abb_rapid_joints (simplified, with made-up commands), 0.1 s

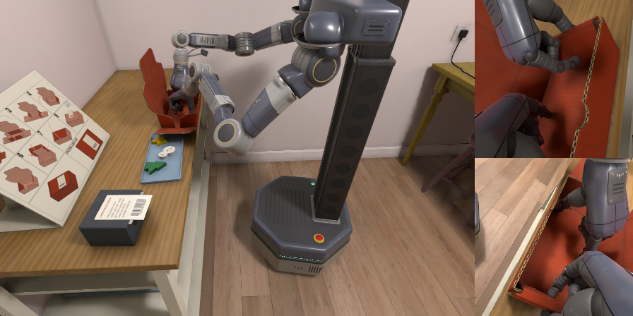R joints 19 72 -65 56 78 -89 -61, 571 -106 795, 2 -27 -96, -4 96 -28, 5, tips 15 33 124, 17 61 124, 7 44 66, -10 42 59, -22 41 54. L joints 22 52 -69 90 29 -74 18, 552 29 774, 11 14 -98, -84 55 -2, 70, tips 15 12 123, 15 -101 125, 7 -44 74, -10 -40 66, -21 -39 59. Torso joints 449. Base. Camera 177 931 1310, 13 -77 -63, -99 -15 -2
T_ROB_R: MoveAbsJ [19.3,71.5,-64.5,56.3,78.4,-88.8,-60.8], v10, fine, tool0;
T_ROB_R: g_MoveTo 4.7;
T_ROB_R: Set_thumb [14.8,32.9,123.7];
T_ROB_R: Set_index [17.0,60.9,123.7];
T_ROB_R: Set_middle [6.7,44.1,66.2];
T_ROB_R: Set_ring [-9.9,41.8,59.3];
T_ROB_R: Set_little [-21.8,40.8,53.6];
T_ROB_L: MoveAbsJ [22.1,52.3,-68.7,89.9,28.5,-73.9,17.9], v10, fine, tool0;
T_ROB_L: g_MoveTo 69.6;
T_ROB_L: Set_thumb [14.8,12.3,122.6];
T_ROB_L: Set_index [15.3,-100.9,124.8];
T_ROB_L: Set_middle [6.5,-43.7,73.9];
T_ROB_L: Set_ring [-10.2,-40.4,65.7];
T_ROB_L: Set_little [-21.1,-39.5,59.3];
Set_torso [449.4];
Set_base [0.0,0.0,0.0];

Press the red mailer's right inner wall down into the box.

T_ROB_R: MoveAbsJ [19.1,71.5,-64.6,55.9,78.6,-88.8,-61.0], v30, fine, tool0;
T_ROB_R: g_MoveTo 0.0;
T_ROB_R: Set_thumb [18.8,63.9,109.7];
T_ROB_R: Set_index [19.0,39.9,114.7];
T_ROB_R: Set_middle [6.7,45.1,63.2];
T_ROB_R: Set_ring [-9.9,42.8,56.3];
T_ROB_R: Set_little [-21.8,41.8,51.6];
T_ROB_L: MoveAbsJ [22.3,51.4,-69.4,89.1,28.2,-73.1,17.8], v80, fine, tool0;
T_ROB_L: g_MoveTo 54.3;
T_ROB_L: Set_thumb [19.8,5.0,124.7];
T_ROB_L: Set_index [17.3,-94.9,126.8];
T_ROB_L: Set_middle [6.6,-43.7,74.0];
T_ROB_L: Set_ring [-10.3,-40.4,65.4];
T_ROB_L: Set_little [-21.4,-39.6,58.8];
Set_torso [448.6];
